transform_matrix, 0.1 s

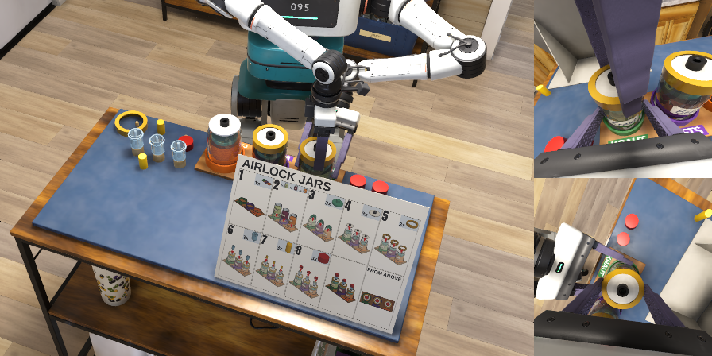R 490 61 152, 0 0 -100, 100 0 0, 89. L 479 64 79, 72 -26 -64, -33 -94 0, 89. Base. Camera 1689 -67 1318, -69 0 -73, -4 100 4
right matrix: -0.002 1.000 0.002 0.490 1.000 0.002 -0.002 0.061 -0.002 0.002 -1.000 0.152; gripper: 0.089
left matrix: 0.607 -0.334 0.721 0.479 -0.216 -0.942 -0.255 0.064 0.765 -0.001 -0.644 0.079; gripper: 0.089
base: 0.000 0.000 0.000

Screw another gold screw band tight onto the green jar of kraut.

right matrix: 0.034 0.999 0.003 0.492 0.999 -0.034 -0.002 0.061 -0.002 0.003 -1.000 0.152; gripper: 0.099
left matrix: 0.616 -0.300 0.729 0.479 -0.193 -0.954 -0.229 0.065 0.764 0.000 -0.645 0.079; gripper: 0.103
